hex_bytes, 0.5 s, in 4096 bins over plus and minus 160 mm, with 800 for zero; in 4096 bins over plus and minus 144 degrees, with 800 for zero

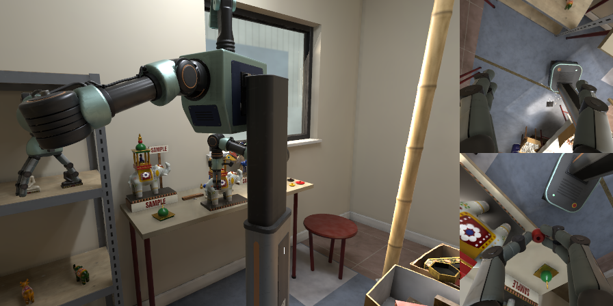R -68 390 1254, 1 100 1, -8 1 -100, 12, tips 0 -14 145, 12 14 146, -12 16 146. L -545 212 737, 0 100 1, 52 -1 85, 126, tips 0 75 145, 12 -74 147, -12 -74 147. Base. Camera 550, 0 17 98, 100 2 0

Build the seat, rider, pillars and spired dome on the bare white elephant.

8007F8803800800800FFF8008008008008008008008008008028047FF80080080000080080080080080080080080080095168C8D6
